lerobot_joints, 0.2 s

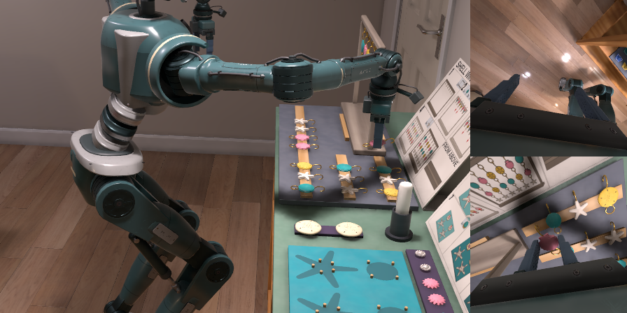R joints 111 64 -112 82 100 -84 -124, 501 -429 103, 6 4 -100, -64 -77 -7, 37. L joints -4 108 5 111 106 -84 22, 362 431 130, 0 0 -100, 0 -100 0, 110. Torso joints 276. Base. Camera -469 -1621 722, 39 82 -41, 91 -42 2
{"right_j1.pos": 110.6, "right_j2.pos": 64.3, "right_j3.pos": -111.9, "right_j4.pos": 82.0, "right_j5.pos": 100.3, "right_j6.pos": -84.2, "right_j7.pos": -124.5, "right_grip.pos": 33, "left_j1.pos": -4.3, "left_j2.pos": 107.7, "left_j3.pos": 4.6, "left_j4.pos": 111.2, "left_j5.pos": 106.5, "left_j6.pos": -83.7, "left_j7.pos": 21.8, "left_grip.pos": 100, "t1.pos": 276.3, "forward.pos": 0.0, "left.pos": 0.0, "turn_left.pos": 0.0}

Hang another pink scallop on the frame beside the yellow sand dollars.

{"right_j1.pos": 115.6, "right_j2.pos": 72.3, "right_j3.pos": -111.3, "right_j4.pos": 98.2, "right_j5.pos": 91.2, "right_j6.pos": -82.4, "right_j7.pos": -115.6, "right_grip.pos": 28, "left_j1.pos": -4.3, "left_j2.pos": 107.7, "left_j3.pos": 4.6, "left_j4.pos": 111.2, "left_j5.pos": 106.5, "left_j6.pos": -83.7, "left_j7.pos": 21.8, "left_grip.pos": 100, "t1.pos": 276.3, "forward.pos": -0.1, "left.pos": -0.1, "turn_left.pos": 0.0}
